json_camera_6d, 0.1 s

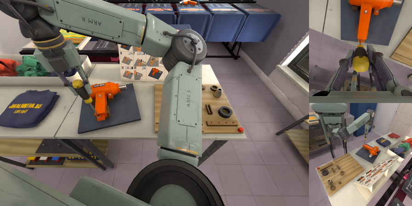R -256 -51 422, 2 64 77, 92 -31 24, 31. Base. Head 20 50. Camera 536, 0 -64 -77
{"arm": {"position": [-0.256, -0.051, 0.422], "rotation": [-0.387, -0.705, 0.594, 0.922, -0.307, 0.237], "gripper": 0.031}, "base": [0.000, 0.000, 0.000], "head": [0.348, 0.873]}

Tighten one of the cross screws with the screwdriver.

{"arm": {"position": [-0.257, -0.051, 0.421], "rotation": [-0.786, -0.472, 0.400, 0.619, -0.612, 0.492], "gripper": 0.022}, "base": [0.000, 0.000, 0.000], "head": [0.349, 0.873]}
